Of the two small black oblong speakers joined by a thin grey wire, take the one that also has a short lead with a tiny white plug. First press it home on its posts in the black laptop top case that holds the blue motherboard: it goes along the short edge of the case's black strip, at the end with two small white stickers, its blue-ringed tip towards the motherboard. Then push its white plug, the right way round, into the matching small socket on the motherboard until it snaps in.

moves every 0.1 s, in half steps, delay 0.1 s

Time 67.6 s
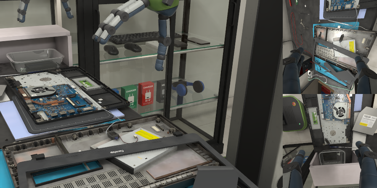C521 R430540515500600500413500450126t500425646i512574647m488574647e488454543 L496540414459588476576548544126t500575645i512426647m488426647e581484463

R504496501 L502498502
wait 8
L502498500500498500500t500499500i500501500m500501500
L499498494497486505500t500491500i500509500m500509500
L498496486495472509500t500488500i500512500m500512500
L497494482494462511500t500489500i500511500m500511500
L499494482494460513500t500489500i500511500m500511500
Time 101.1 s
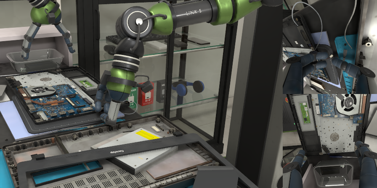C521 R430568515500600500413500450126t500425646i512574647m488574647e488481543 L477589443462588528517536408007t500512629i512488631m488488630e576510469

L505502503t500496501i500505500m500505500
Lt500496501i500505500m500505500
Lt500500501i500501500m500501500
Lt500500499i500501499
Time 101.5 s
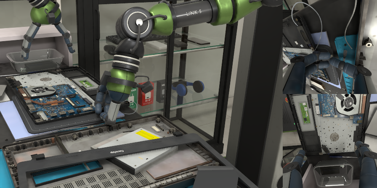C521 R430568515500600500413500450126t500425646i512574647m488574647e488481543 L477589443461588528517537408000t500507629i512493631m488493630e576510469

Lt500499499i500503499m500501500
hold
Li500502499
hold
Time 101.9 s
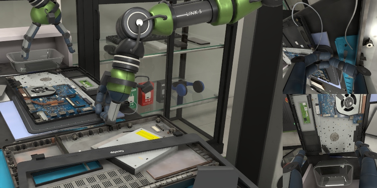C521 R430568515500600500413500450126t500425646i512574647m488574647e488481543 L477589443461588528517537408000t500507629i512493631m488494630e576510469

hold
hold
hold
L502498500
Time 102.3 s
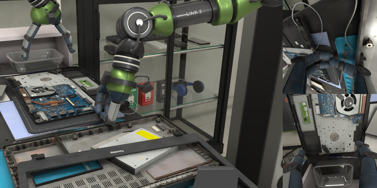C521 R430568515500600500413500450126t500425646i512574647m488574647e488481543 L478589443462588528517537408000t500507629i512493631m488495630e576510469

hold
L502496500
hold
L502494502
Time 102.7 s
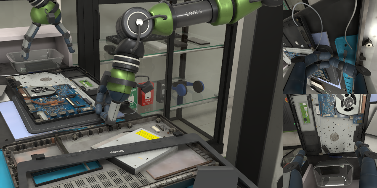C521 R430568515500600500413500450126t500425646i512574647m488574647e488481543 L478589443462588528517537409000t500507629i512493631m488495630e576510469

L502492502
L502492502
L502492500
L502494500
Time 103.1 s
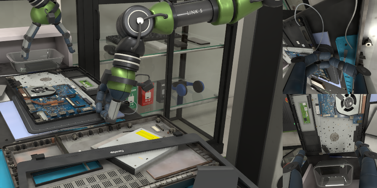C521 R430568515500600500413500450126t500425646i512574647m488574647e488481543 L478588444461588529517537409000t500507629i512493631m488495630e576511469

hold
hold
L500490502
L499484504
L495480509498506498500
